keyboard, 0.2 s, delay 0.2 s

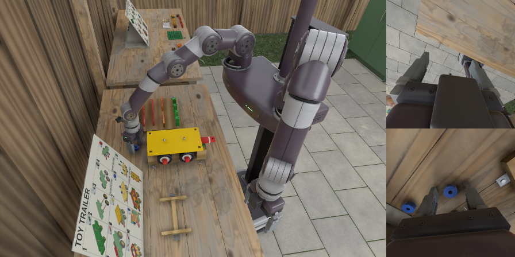R -252 916 826, 0 100 0, 42 0 91, 59. L 219 710 378, 0 100 0, -41 0 91, 94. Base. Camera 1693, 2 69 72, 100 -3 0

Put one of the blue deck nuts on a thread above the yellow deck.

R> a1 f1 x54
